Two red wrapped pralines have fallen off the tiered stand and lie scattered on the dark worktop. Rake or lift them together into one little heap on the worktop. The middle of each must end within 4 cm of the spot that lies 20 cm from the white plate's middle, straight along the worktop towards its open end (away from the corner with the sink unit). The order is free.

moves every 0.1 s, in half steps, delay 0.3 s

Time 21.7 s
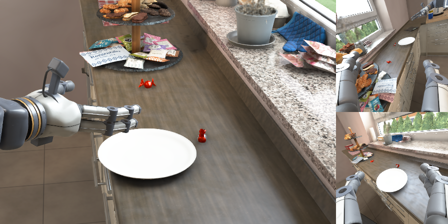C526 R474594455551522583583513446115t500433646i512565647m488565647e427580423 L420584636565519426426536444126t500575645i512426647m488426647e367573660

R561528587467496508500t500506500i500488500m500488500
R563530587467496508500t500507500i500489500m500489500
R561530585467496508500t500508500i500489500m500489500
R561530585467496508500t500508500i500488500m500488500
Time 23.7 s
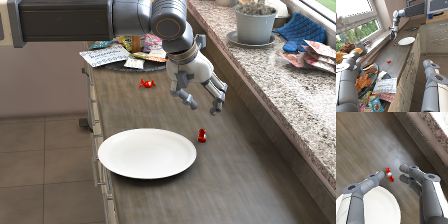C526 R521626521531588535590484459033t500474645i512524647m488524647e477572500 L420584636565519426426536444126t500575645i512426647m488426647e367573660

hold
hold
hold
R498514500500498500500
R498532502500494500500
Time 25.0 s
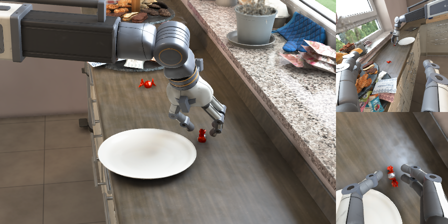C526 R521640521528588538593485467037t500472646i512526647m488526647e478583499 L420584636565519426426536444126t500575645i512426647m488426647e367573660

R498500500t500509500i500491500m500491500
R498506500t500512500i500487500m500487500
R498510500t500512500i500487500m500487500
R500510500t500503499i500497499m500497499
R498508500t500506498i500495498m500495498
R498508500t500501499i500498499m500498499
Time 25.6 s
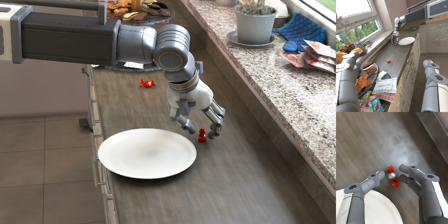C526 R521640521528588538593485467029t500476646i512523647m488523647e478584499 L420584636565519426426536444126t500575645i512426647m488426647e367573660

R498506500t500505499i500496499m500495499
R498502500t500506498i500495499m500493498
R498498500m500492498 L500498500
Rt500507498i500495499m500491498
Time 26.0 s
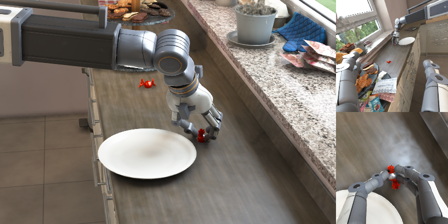C526 R521643521528588538593485467011t500485645i512513646m488515646e478586499 L420584636565519426426536444126t500575645i512426647m488426647e367573660

hold
Rm500492497
R500500500
hold
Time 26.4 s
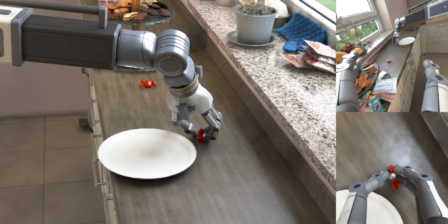C526 R521643521528588538593485467009t500486645i512511646m488514647e478586499 L420584636565519426426536444126t500575645i512426647m488426647e367573660

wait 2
R488496512
R474494525498498502500
R462494539
R453496546498496502500
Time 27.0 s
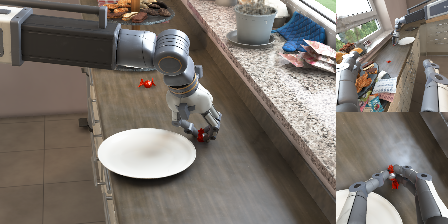C526 R521643521528588538593485467009t500486645i512510646m488513646e478586499 L420584636565519426426536444126t500575645i512426647m488426647e367573660

R439498550497496504500
R428498555495496503500
R422498554495496503500
R418498551495494503500
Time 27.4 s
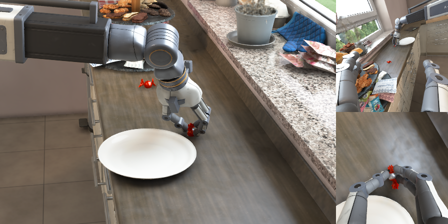C526 R514642528526589537594485469009t500486645i512510646m488514646e472585505 L420584636565519426426536444126t500575645i512426647m488426647e367573660

R419498543495494503500
R422498538497496504500
R431498529
R440498522500498502500
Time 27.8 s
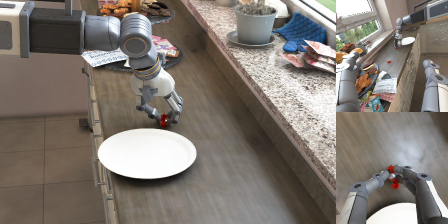C526 R498643539523591535595486473009t500486645i512510646m488514646e459584515 L420584636565519426426536444126t500575645i512426647m488426647e367573660

R453498516
R466498509
R481498503500500500500
hold
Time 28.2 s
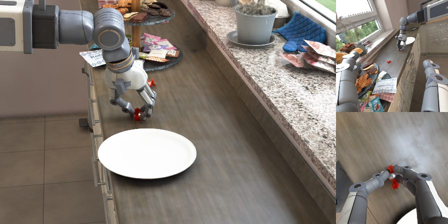C526 R484643545521592534596487475009t500486645i512510646m488514646e446584520 L420584636565519426426536444126t500575645i512426647m488426647e367573660

hold
hold
hold
Rt500505498i500497498m500494498
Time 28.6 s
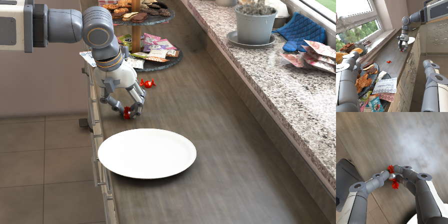C526 R479643546521592533596487475009t500486645i512510646m488514646e441584521 L420584636565519426426536444126t500575645i512426647m488426647e367573660

R500496500t500502499i500499499m500498499
Rt500499500i500501500m500501500
Rt500498500i500502500m500502500
Rt500497500i500504500m500503500
Rt500496500i500505500m500504500
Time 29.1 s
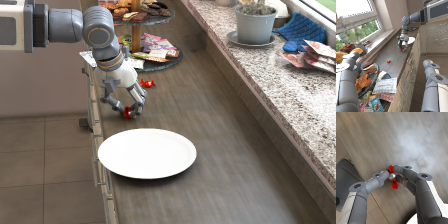C526 R479642546521592533596487475010t500485645i512510646m488514646e441584521 L420584636565519426426536444126t500575645i512426647m488426647e367573660

Rt500489500i500514501m500511500
hold
Rm500507500
hold
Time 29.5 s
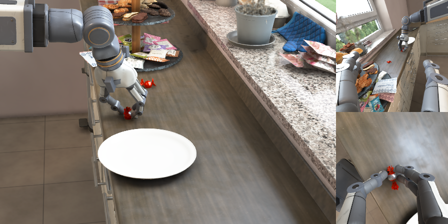C526 R479642547521592533596487475018t500481645i512515646m488518647e442584521 L420584636565519426426536444126t500575645i512426647m488426647e367573660

R498486500i500502500
R498468500
R501450510500506500500
R503438523502514498500
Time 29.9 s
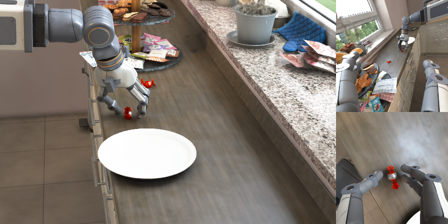C526 R479642547521592533596487475036t500473645i512526647m488526647e442584521 L420584636565519426426536444126t500575645i512426647m488426647e367573660

R508440546502522498500
R513450568502530498500
R517462585503534496500
R518474591503534496500
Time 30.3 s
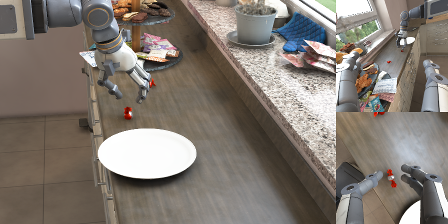C526 R480633549523592533595487471037t500473645i512526647m488526647e441577523 L420584636565519426426536444126t500575645i512426647m488426647e367573660

R517482593505534497500
R519488594505534497500
R518494589505532495500
R517498583503530496500
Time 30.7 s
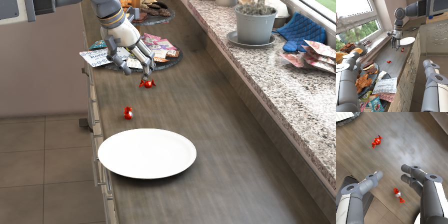C526 R484625567532591527584486447037t500473645i512526647m488526647e440571538 L420584636565519426426536444126t500575645i512426647m488426647e367573660

R512502570503526496500
R510504558502522498500
R505504535502514498500
R502502514502506498500
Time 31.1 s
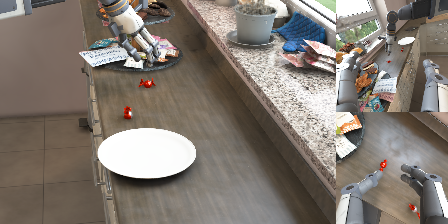C526 R487624584539589521571485431037t500472645i512526647m488526647e441571557 L420584636565519426426536444126t500575645i512426647m488426647e367573660

hold
hold
R498500498
R500516498
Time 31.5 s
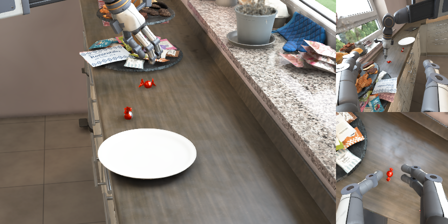C526 R489626592543589517563485424037t500472645i512526647m488526647e442572566 L420584636565519426426536444126t500575645i512426647m488426647e367573660

R500534500
R500548500
R500554500
R500550498
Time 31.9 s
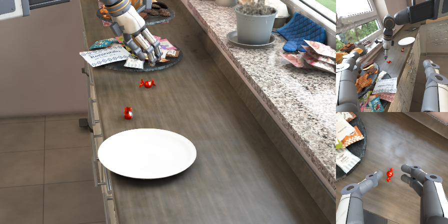C526 R489627592543589518563485424037t500472645i512526647m488526647e442573566 L420584636565519426426536444126t500575645i512426647m488426647e367573660

R498538498
R498520498
hold
hold
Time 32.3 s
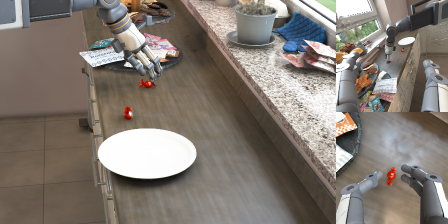C526 R489638592543589518563485424037t500472645i512526647m488526647e442582566 L420584636565519426426536444126t500575645i512426647m488426647e367573660

hold
R500502500t500508500i500492500m500491500
R500508500t500511500i500488500m500488500
R498510500t500511500i500488500m500488500
R498510498t500503500i500499500m500499500
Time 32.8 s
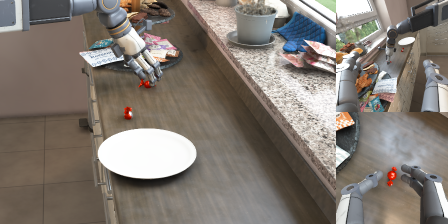C526 R489641592543589518563485424036t500473645i512526647m488526647e442584566 L420584636565519426426536444126t500575645i512426647m488426647e367573660

R498506498t500504499i500497499m500496499
Rt500506498i500495498m500494498
Rt500508498i500493498m500492498
R500500500
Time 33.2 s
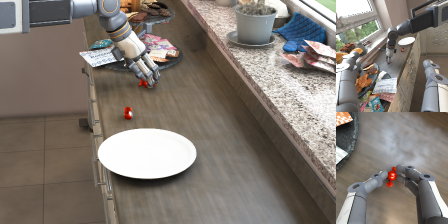C526 R489643592543589518563485424016t500483645i512517647m488516647e442586566 L420584636565519426426536444126t500575645i512426647m488426647e367573660

R498498500m500492498
Ri500494498m500491497
Rt500507497
hold
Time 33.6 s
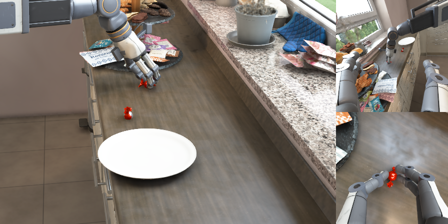C526 R489643592543589518563485424013t500485645i512514646m488515646e442586566 L420584636565519426426536444126t500575645i512426647m488426647e367573660

Rt500506498i500496499m500493498
Rt500504498i500497499m500494498
Rt500505498i500496499
hold
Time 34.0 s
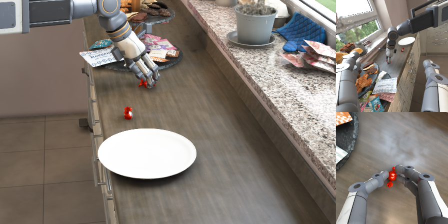C526 R489643592543589518563485424012t500485645i512514646m488515646e442586566 L420584636565519426426536444126t500575645i512426647m488426647e367573660

Rt500505499m500495499
R499496490500498500500
R498494473500496502500i500497499
R498494453500492502500
R497496437500488502500
R495498423500484500500
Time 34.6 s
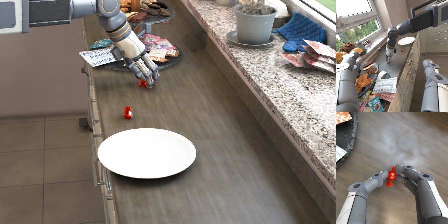C526 R489643591543589518564485424012t500484645i512514646m488515647e442586565 L420584636565519426426536444126t500575645i512426647m488426647e367573660

R494498410498482502500
R495498406498480502500
R495498406498480502500
R494498414500484502500
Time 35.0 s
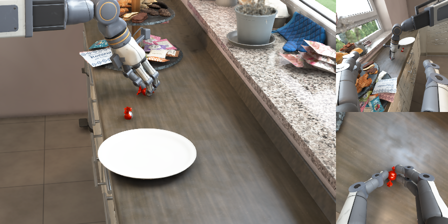C526 R488643578540589522571485431012t500484646i512514646m488515647e442585554 L420584636565519426426536444126t500575645i512426647m488426647e367573660

R496498427
R498498443500496500500
R496498457498498500500
R496498471
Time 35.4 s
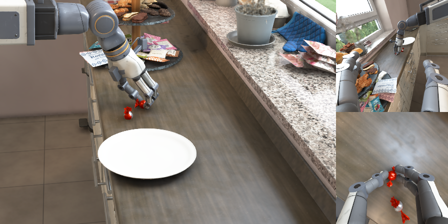C526 R487643559535590526579486440012t500484646i512514646m488515647e442585536 L420584636565519426426536444126t500575645i512426647m488426647e367573660

hold
hold
R500498500
hold
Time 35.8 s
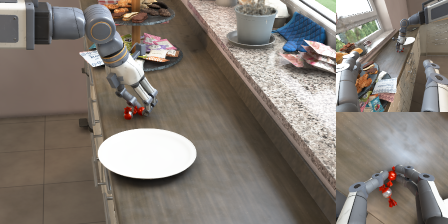C526 R487643551535590526580486441012t500484646i512514646m488515647e441585528 L420584636565519426426536444126t500575645i512426647m488426647e367573660

hold
R498496500t500504498i500498499m500496498
Rt500501500i500499500m500499500
R500496500t500499500i500501500m500501500
Rt500498500i500502500m500502500
Rt500497500i500504500m500503500
Rt500496500i500505500m500505500
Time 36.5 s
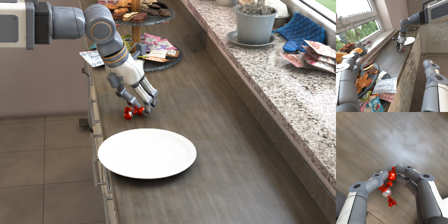C526 R487643551535590526580486441013t500484645i512514646m488515647e441585528 L420584636565519426426536444126t500575645i512426647m488426647e367573660

R498496498t500490500i500510500m500510500
R498486498
R498472498
R498454498
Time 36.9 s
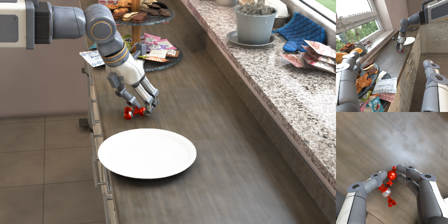C526 R487642551535590526580486441020t500481646i512517646m488518647e441585528 L420584636565519426426536444126t500575645i512426647m488426647e367573660

R496438497
R495426495
R491422491
R490428486
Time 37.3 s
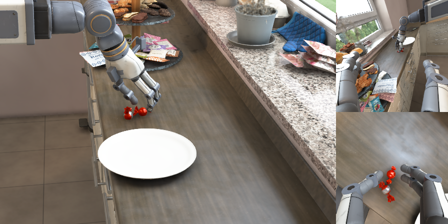C526 R487637551535590526580486441036t500473646i512525646m488526647e441581528 L420584636565519426426536444126t500575645i512426647m488426647e367573660

R490440486
R493460489
R497482494
hold
